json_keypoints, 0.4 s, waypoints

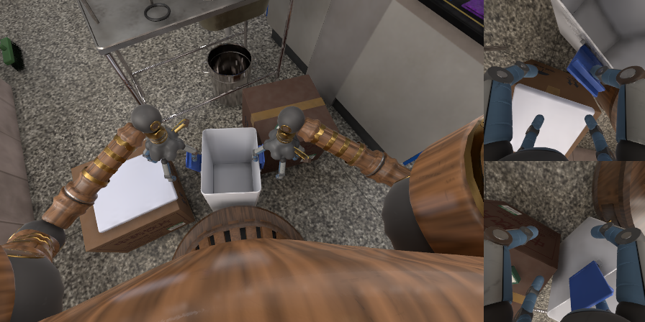R 440 -226 391, 0 1 -100, 14 99 1, 146, tips 0 -79 179, 80 0 179, 0 87 178, -80 0 179. L 497 191 425, 0 0 -100, -14 -99 0, 138, tips 0 78 179, 79 0 179, 0 -79 179, -79 0 179. Camera 92 -11 1234, 39 -7 -92, -18 -98 0
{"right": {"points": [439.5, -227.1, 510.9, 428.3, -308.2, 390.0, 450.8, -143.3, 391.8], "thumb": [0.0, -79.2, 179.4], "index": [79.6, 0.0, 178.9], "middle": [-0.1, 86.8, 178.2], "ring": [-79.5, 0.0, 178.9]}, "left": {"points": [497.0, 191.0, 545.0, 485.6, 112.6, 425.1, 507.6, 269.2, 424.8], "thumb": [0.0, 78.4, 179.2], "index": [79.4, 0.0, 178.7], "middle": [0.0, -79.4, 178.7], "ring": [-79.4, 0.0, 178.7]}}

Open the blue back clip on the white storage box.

{"right": {"points": [443.2, -203.1, 512.5, 433.4, -272.1, 392.3, 452.7, -133.3, 392.8], "thumb": [0.0, -78.8, 179.4], "index": [79.9, 0.0, 178.9], "middle": [-0.2, 60.8, 178.0], "ring": [-79.8, 0.0, 178.9]}, "left": {"points": [493.3, 163.3, 548.2, 483.0, 90.4, 428.3, 503.0, 236.2, 428.2], "thumb": [0.0, 67.6, 178.8], "index": [79.7, 0.0, 178.7], "middle": [0.0, -79.6, 178.7], "ring": [-79.7, 0.0, 178.7]}}
